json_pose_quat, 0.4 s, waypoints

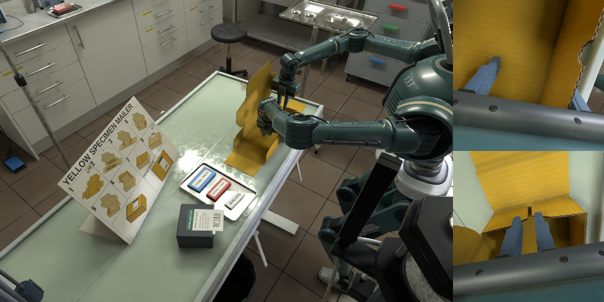R 541 -52 75, 2 0 -100, -100 1 -2, 19. L 500 102 20, -6 -31 -95, -100 -2 7, 79. Base. Camera 158 1011 909, 38 -59 -72, -84 -54 0
{"right": {"position": [0.541, -0.052, 0.075], "rotation": [0.005, -0.704, 0.710, -0.007], "gripper": 0.019}, "left": {"position": [0.500, 0.102, 0.020], "rotation": [0.136, 0.708, -0.687, 0.088], "gripper": 0.079}, "base": [0.000, 0.000, 0.000]}

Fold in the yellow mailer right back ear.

{"right": {"position": [0.540, -0.045, 0.061], "rotation": [0.006, -0.705, 0.709, -0.003], "gripper": 0.020}, "left": {"position": [0.497, 0.102, 0.004], "rotation": [0.148, 0.704, -0.691, 0.068], "gripper": 0.080}, "base": [0.000, 0.000, 0.001]}
